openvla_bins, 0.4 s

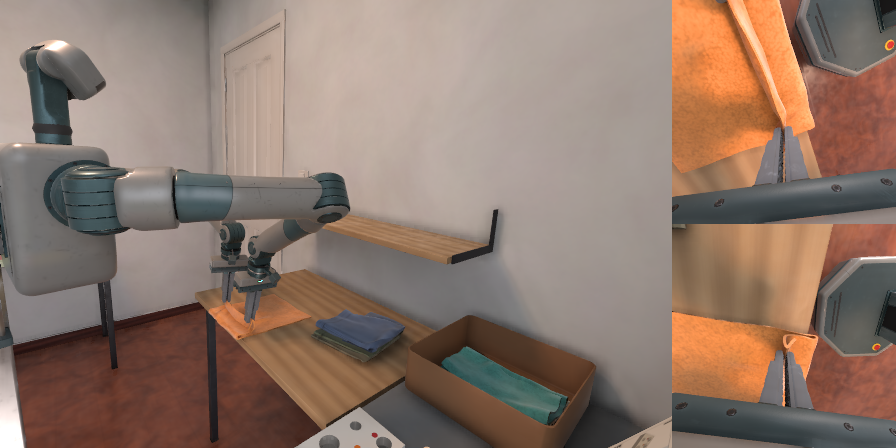R -284 308 1074, -23 93 30, -76 2 -65, 4. L -408 276 1215, -18 94 28, -86 -1 -51, 4. Base. Camera 564, 4 -98 -19

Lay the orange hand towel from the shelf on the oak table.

136 133 137 132 129 123 8 136 133 137 131 131 122 8 128 128 128
